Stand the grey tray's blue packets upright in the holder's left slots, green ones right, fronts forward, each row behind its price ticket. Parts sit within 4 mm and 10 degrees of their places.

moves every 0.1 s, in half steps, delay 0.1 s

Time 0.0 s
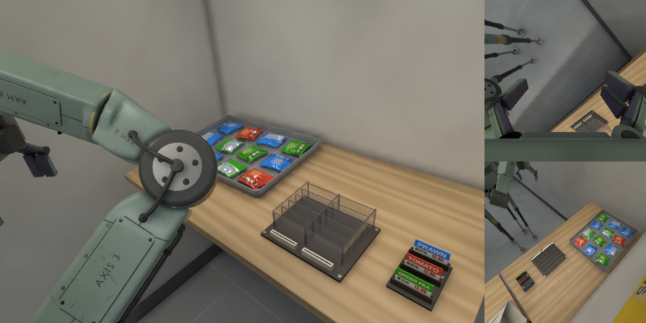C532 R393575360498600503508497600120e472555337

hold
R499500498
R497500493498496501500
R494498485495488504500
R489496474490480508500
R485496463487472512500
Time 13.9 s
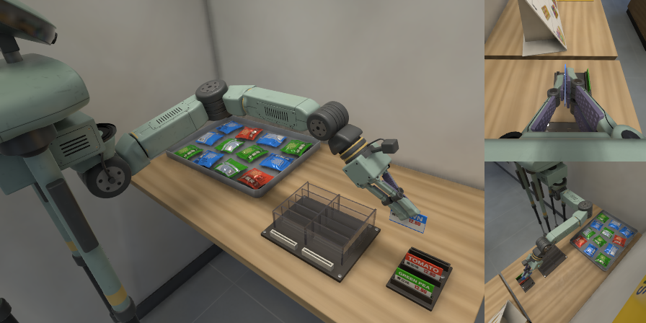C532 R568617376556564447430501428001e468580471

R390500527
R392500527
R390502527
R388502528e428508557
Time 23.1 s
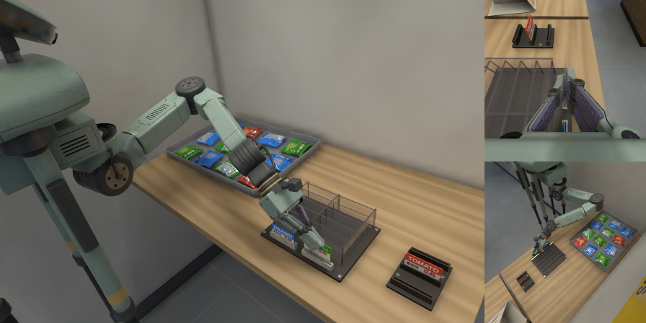C532 R524636377555564446430501429001e450583490

hold
hold
R501502502498500501500
R503508501
R502512499
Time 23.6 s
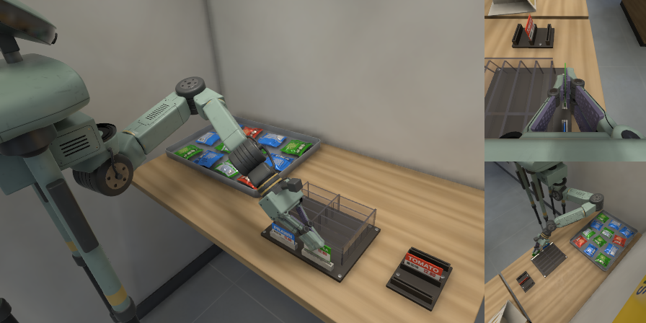C532 R524636377555564446430500429001e450583490

R499514498
R498514501
R498514501e502504499
R500514500
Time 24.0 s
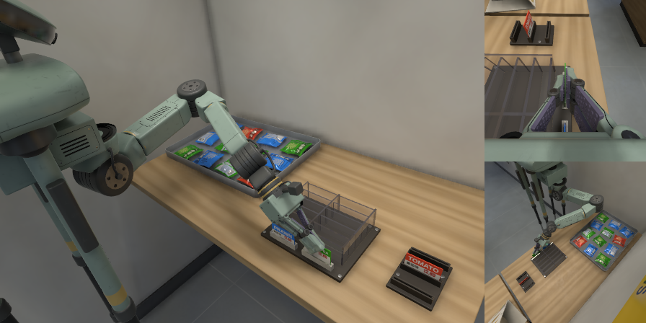C532 R524639377555564446430500429001e450585491

R500510500
R500506500
R500502500
hold
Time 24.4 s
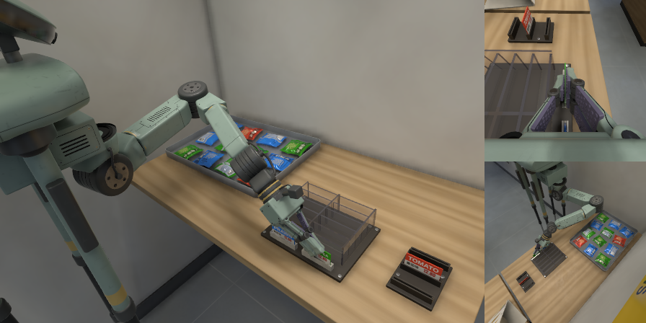C532 R524641377554564446430500429001e451586491

hold
R500500500500500500510
R500496500500500500508
R497482503
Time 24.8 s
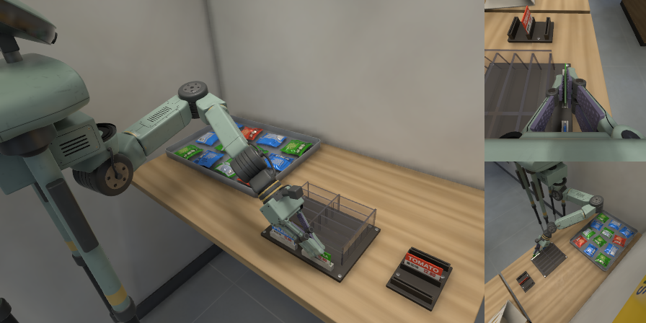C532 R524641377554564446430500429009e451586491

R496468506
R494462507
R493460514501498502500
R492462544502494510500
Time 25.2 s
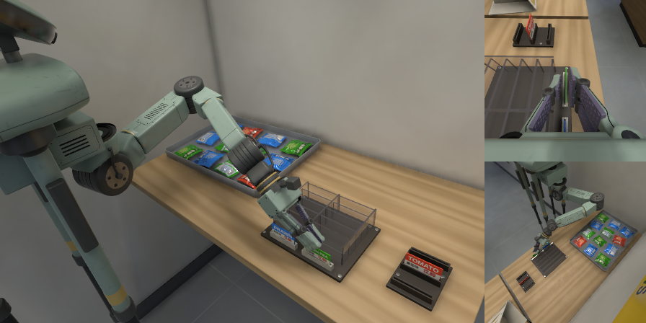C532 R523634379555564446430500429014e449582491

R489464580499488520540
R489466601489472532540
R487470607481456544540
R487480607478446548540
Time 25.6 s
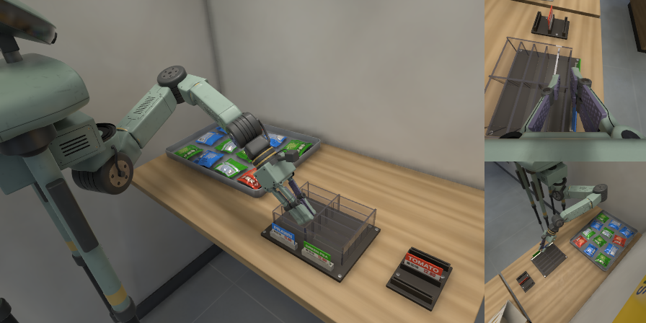C532 R521627395550571451442486420021e437574496

R487488605478444548540
R488496609478442548540
R488502609479442545540
R487506607483440544540e455494512
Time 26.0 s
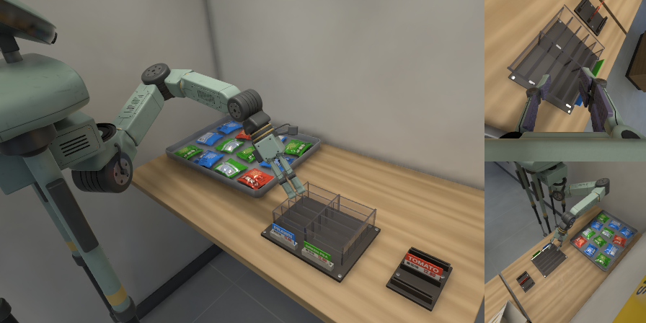C532 R518625417543580458487459410055e424572501

R486506609485438543532e461502511
R486506609486436540500e464494506
R488506609488436539500e468486502
R487504607489436537500e477498503
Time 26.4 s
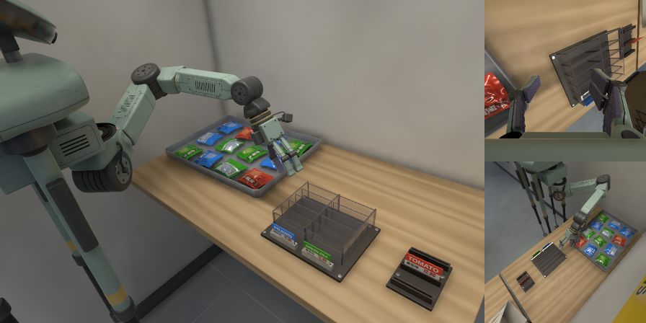C532 R515626440535587466540453421091e415571503

R487504607491434536500e481496501
R486506609493432535500e486498502
R487504607496434532500e492498501
R487506607495432530500e495508504
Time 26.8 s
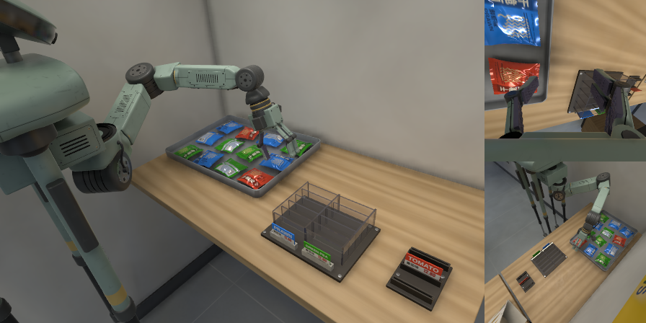C532 R512627465525594475585467459092e410571504

R487506607497432529500e499506503
R487506607501432528500e503492497
R488504609502430525500e507494497
R487504607503428524500e510500498
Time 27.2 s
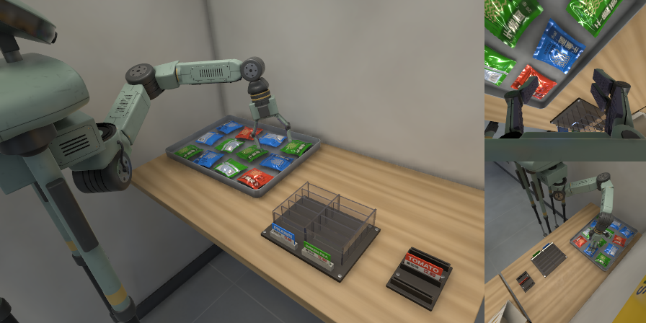C532 R510628485517597483599483501092e409571504

R488504604505430522500e516496496
R489504606506430521500
R488504609508428519500e524496495
R487504605509428518500e525510498
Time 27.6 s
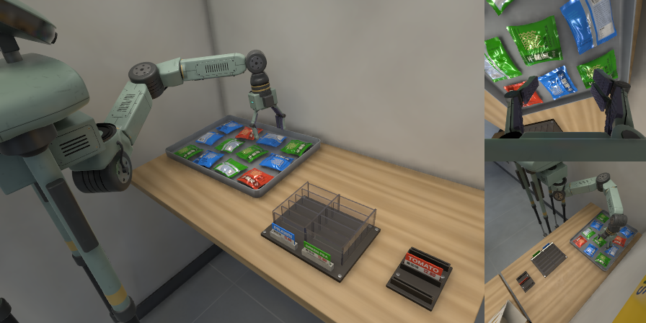C532 R508628508507599492586498550092e412570503

R487510607510430515500e529510497
R489522600508454510500e525514498
R489536591507476506500e522524502
R494552559
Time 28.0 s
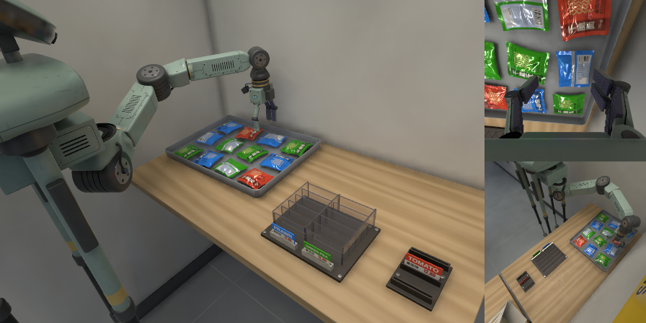C532 R505631529500600498559501581092e418573503

R500558522
R503542501
R501516497502500499500
hold
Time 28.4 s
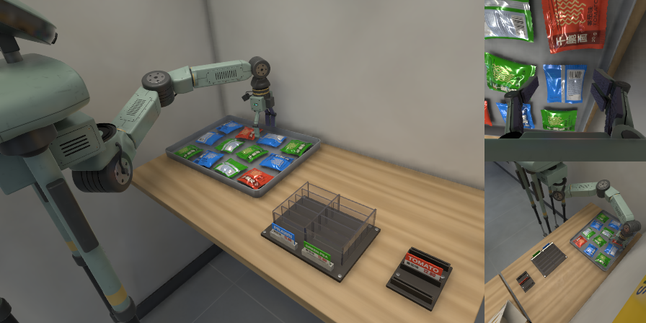C532 R505641534499600500557501582092e420578504

hold
R500516500
R498530501499502498500
R498534501
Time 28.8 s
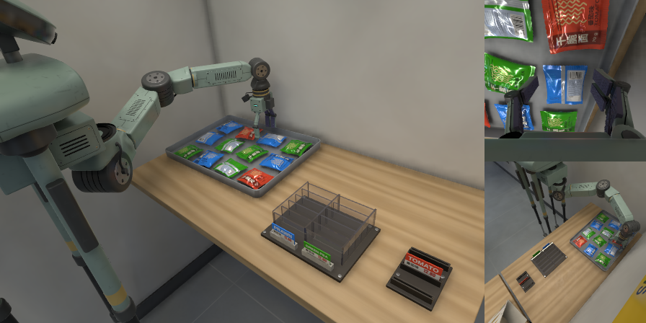C532 R504642534500600500557500582092e419578504

R500524500
R502522499
R500520500
R500516500
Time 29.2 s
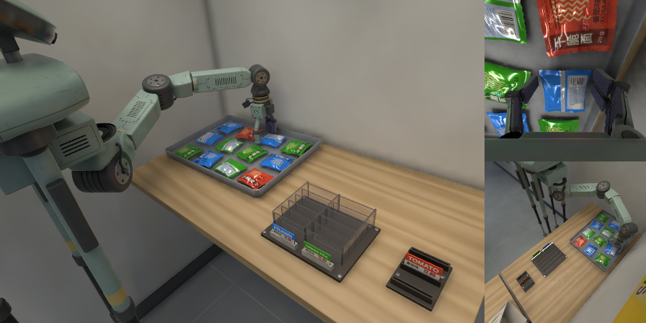C532 R504648534500600500558500582092e419581505

R500510500
R500506500
hold
hold
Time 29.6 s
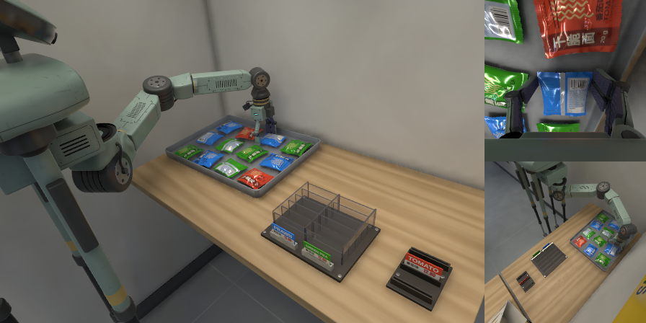C532 R504650534500600500558500582092e419582505

R500500500500500500465
hold
hold
hold
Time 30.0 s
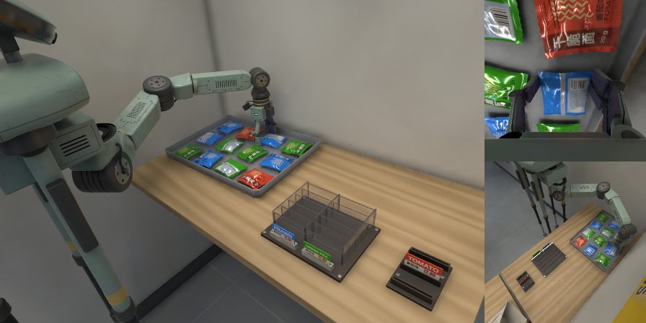C532 R504650534500600500558500582081e419582505

hold
hold
hold
hold
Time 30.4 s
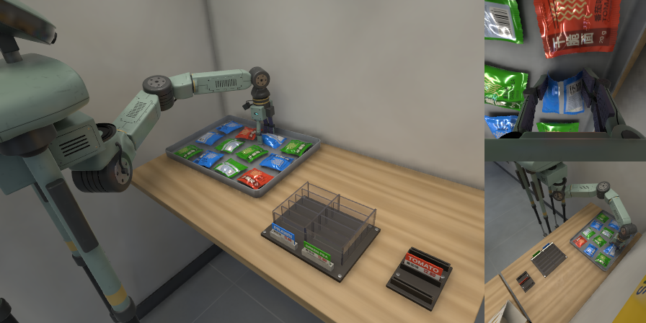C532 R504650534500600500558500582058e419582505

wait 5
R499496498
R499486498
R500468500
R500452500
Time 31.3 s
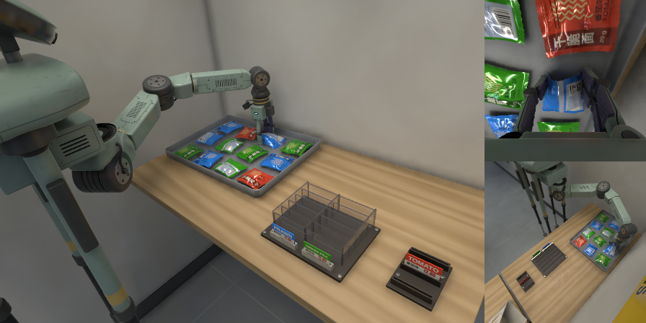C532 R504648534500600500558500582057e419582505

R500444500
R500446500
R500466500
R500488500
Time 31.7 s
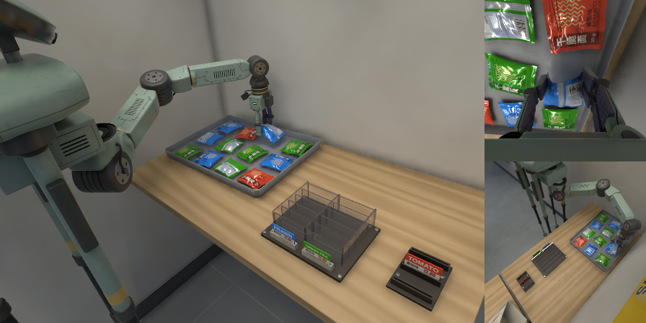C532 R504638534500600500558500582057e419577504

hold
hold
hold
hold
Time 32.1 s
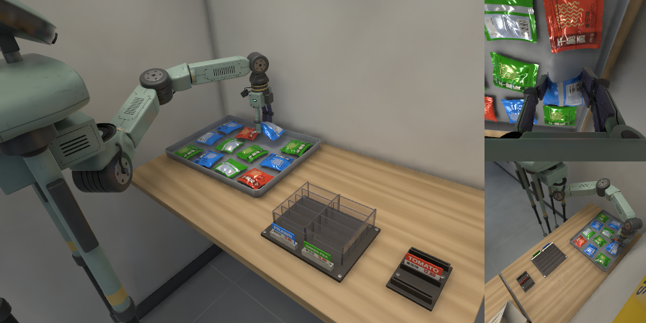C532 R504636534500600500558500582057e419576504

hold
hold
hold
hold
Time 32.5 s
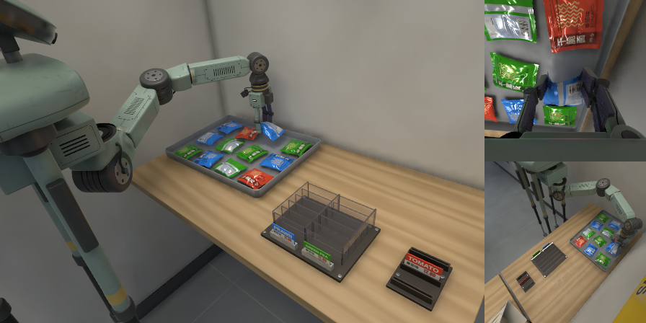C532 R504636534500600500558500582057e419576504

hold
hold
hold
hold
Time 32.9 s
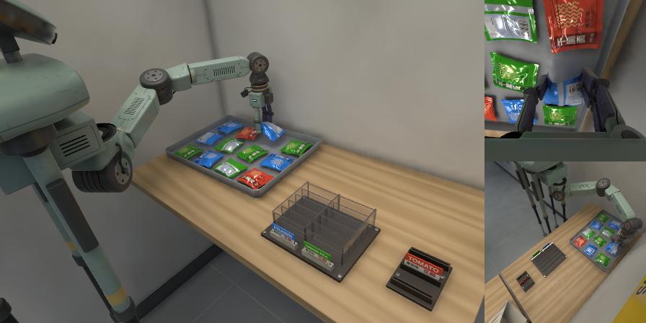C532 R504636534500600500558500582057e419576504

hold
hold
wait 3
R512472465500520500500
R523446428502540499500
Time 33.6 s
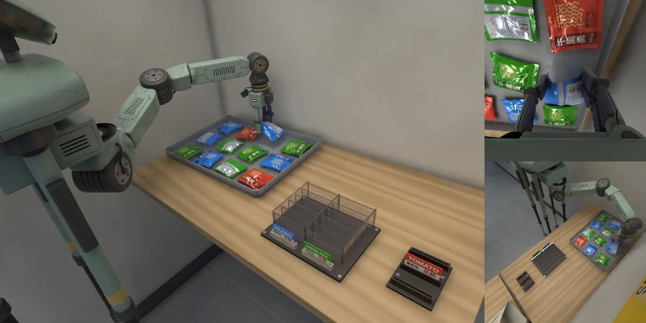C532 R504636534500600500558500582057e419576504

R531432405512550493500
R527442407520550485500e470482501
R529450402525550481500e467492505
R528462400527550482500e481504506
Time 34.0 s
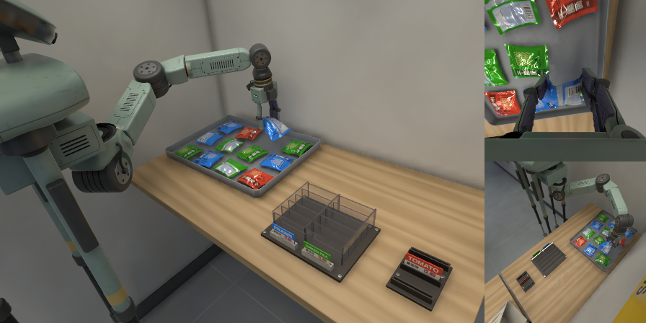C532 R510623515509599509583488555057e414570503

R529474397531548485500e494498500
R532484392531548487500e509506501
R531488390535548490500e523504497
R531490390536546492500e534498493
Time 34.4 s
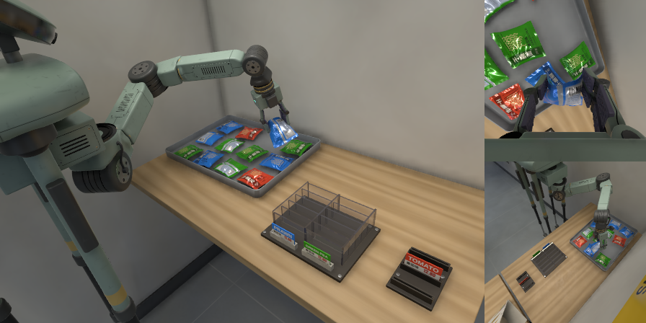C532 R515618496523594524593472524057e414569503

R528490394536544494500e547504489
R529490391539544495500e560502482
R531490390542542496500e575506476
R531488390544540497500e582488462
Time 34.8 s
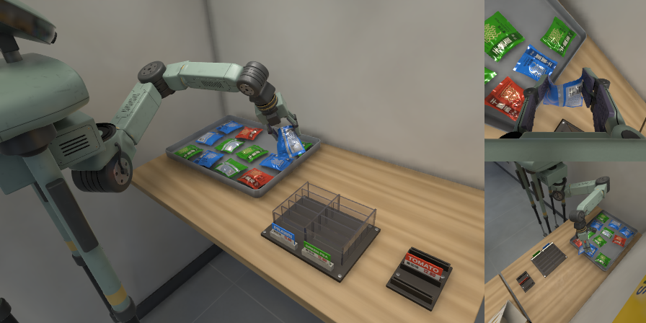C532 R521616473538584538592466484057e423570500

R528490394546536501500e585474450
R527490392546536503500e594484440
R529488391547534505500e596484428
R530490393547530505500e590470414
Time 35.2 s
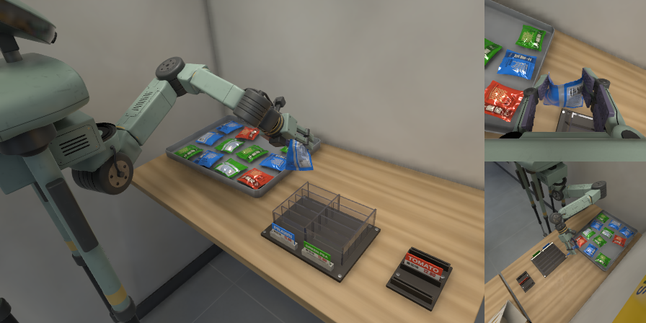C532 R527614449551568552583477448057e442567490

R532490392548524500500e590466398
R532496403539516495500
R535510438529510491500
R537522479519504488500
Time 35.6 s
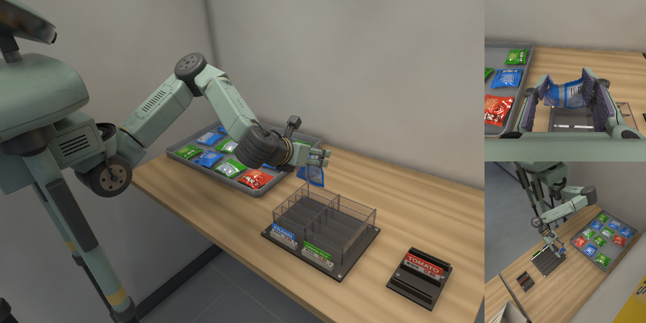C532 R534612427561550562572498431057e460562470

R523518499
R507508501501500497500
hold
hold
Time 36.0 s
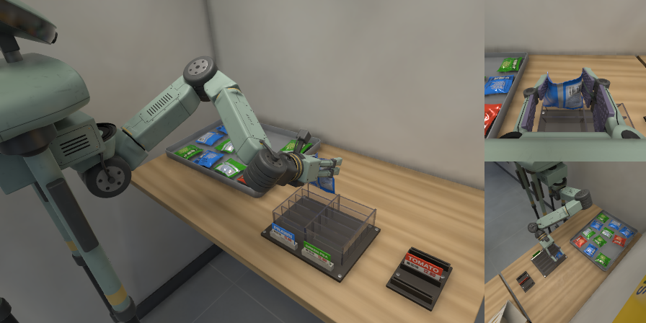C532 R539615424565541565571500430057e466563464

R501500502
hold
hold
hold
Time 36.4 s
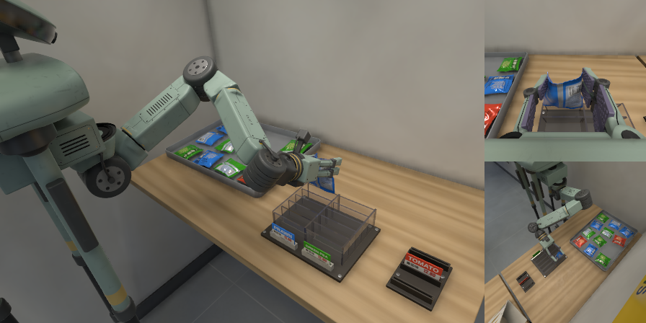C532 R539615424565541565571499429057e465563464

hold
hold
hold
hold
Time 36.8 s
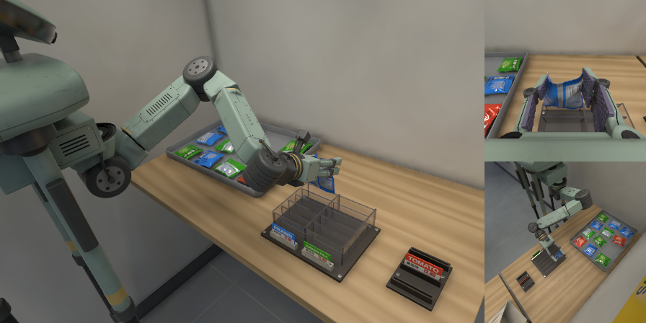C532 R539615424565541565571499429057e465563464

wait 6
R500512500499500503500
R500522500498500505500
R499528498498500505500
R497528499498500505500
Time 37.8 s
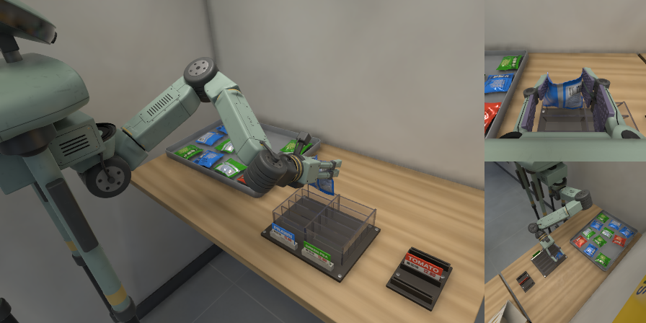C532 R539617424564542564571500430057e466564465

R497530499
R497534499498500501500
R496538500
R496536500
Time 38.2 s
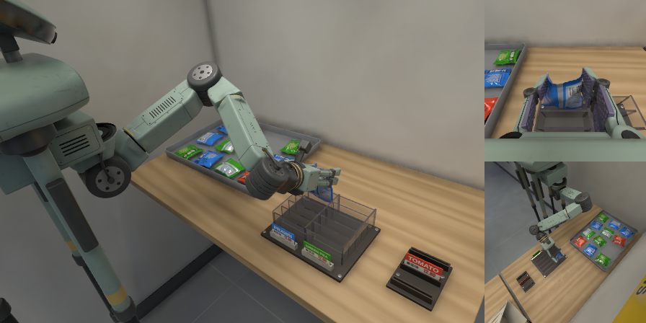C532 R538624424563545564571501430057e468568465

R496528500
R494518502500500500513
R495508504
R496502506500500500528
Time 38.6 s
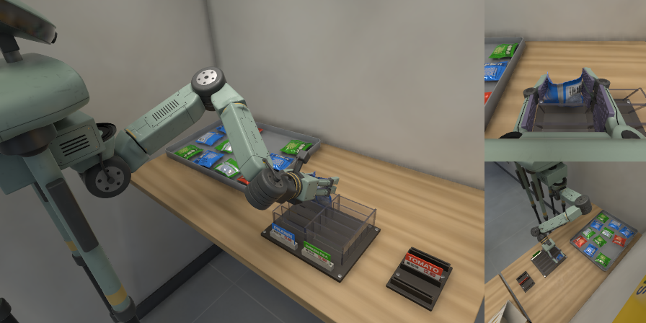C532 R537630425563545564571501430060e469571465

hold
R498500501501500502500
hold
hold
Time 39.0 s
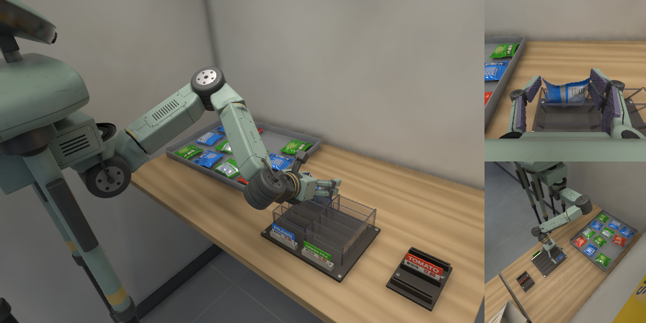C532 R536630425563545564571501430086e469571465

hold
hold
hold
hold
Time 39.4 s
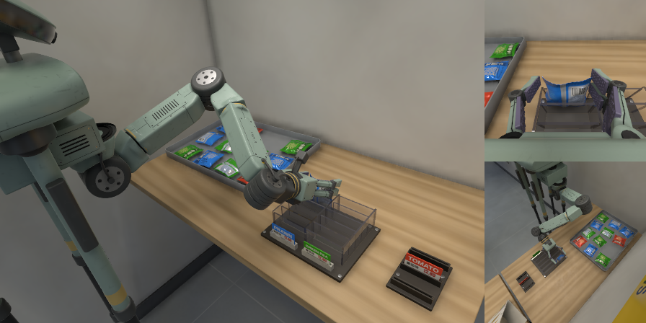C532 R536630425563545564571501430086e469571465

hold
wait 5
R491494489
R481490480
R474488474
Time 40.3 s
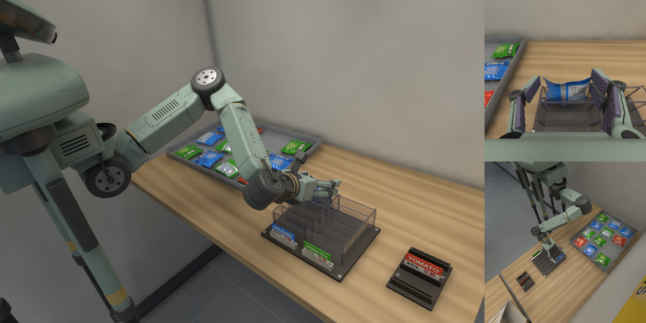C532 R534629423563545564571501429086e469570464

R476488477499500503500
R484484483489500511500
R491480489478500520500
R494478496474500526500
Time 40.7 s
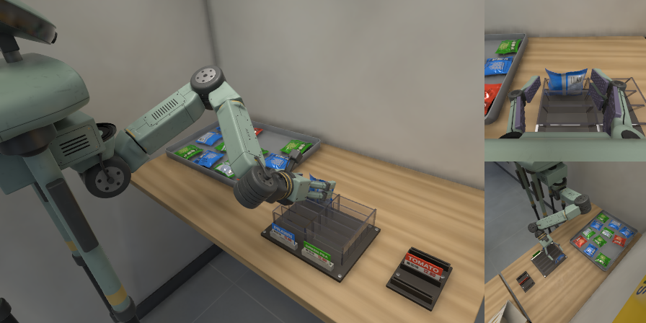C532 R531626419560551561571501429086e469570464

R496480495475502528500
R496480495483514537500
R496478495494530548460
R499476498500544552460
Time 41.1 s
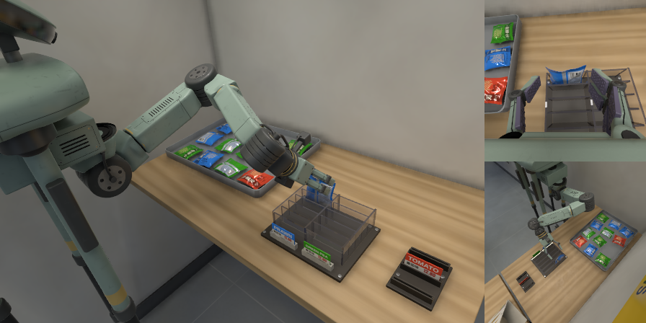C532 R530622418548573549565508424086e464569470

R503478501500554554460
R507482506498560553464
R513488510496560549500
R516494513493562546500
